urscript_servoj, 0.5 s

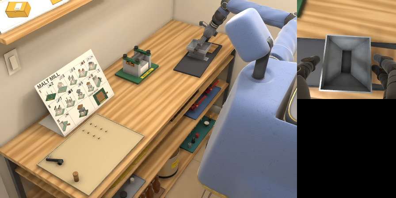R joints 110 93 -113 84 -63 5 167, 641 -908 102, 42 3 -91, 7 -100 0, 134, tips 0 -79 177, 15 77 178, -15 78 178. Torso joints 665. Base. Camera -147 1031 1297, 41 -67 -63, -85 -53 1
servoj([1.9247, 1.6282, -1.9739, 1.4591, -1.0928, 0.0814, 2.9210])
rq_move(31)
set_thumb([0.000, -0.079, 0.177])
set_index([0.015, 0.077, 0.178])
set_middle([-0.015, 0.078, 0.178])
set_torso([0.665])
set_base([0.000, 0.000, 0.0000])

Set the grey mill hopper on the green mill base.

servoj([1.9237, 1.6289, -1.9731, 1.4559, -1.0927, 0.0830, 2.9175])
set_base([0.000, 0.000, -0.0002])
